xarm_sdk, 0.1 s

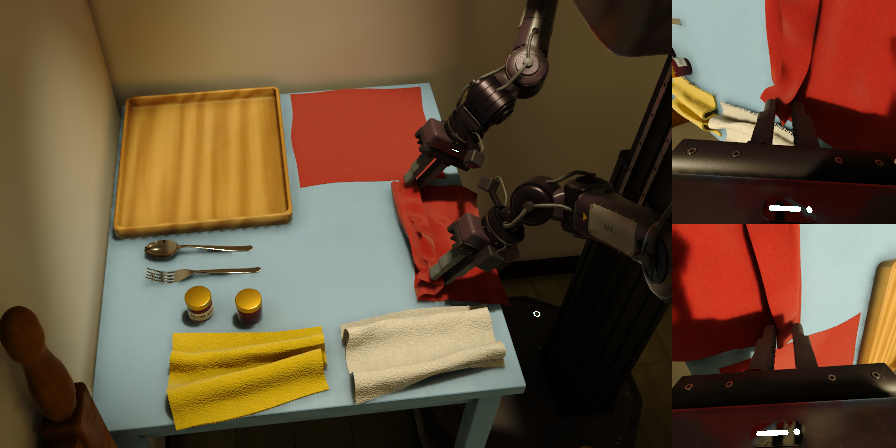R 281 -148 42, 55 0 -84, 84 0 55, 18. L 278 70 36, 62 0 -79, -79 0 -62, 18. Base. Camera 549 809 1039, -8 -65 -75, -99 12 0
right.set_servo_cartesian([280.7, -148.3, 41.8, 147.0, 0.0, 89.7])
right.set_gripper_position(141)
left.set_servo_cartesian([278.1, 70.3, 36.4, -142.0, -0.1, -90.3])
left.set_gripper_position(140)
base.move(0.0, 0.0, 0.0)

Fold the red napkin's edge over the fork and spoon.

right.set_servo_cartesian([270.4, -148.0, 57.3, 147.0, 0.0, 89.7])
left.set_servo_cartesian([267.4, 70.0, 50.2, -141.9, -0.1, -90.2])
base.move(-0.1, 0.0, 0.0)
